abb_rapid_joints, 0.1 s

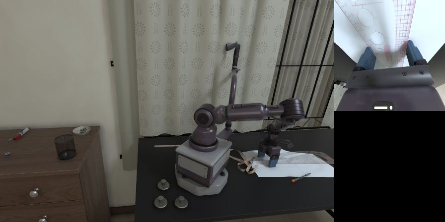R joints -13 -75 -126 106 -83 52 -117, -219 -321 13, 0 0 -100, -75 66 0, 76. Camera -315 661 607, 58 -73 -36, -78 -62 1
MoveAbsJ [-13.4,-74.8,-126.3,105.5,-82.6,51.7,-117.1], vmax, fine, tool0;
g_MoveTo 75.9;

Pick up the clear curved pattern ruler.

MoveAbsJ [-13.7,-75.4,-127.0,105.3,-83.4,51.1,-116.9], vmax, fine, tool0;
g_MoveTo 66.0;
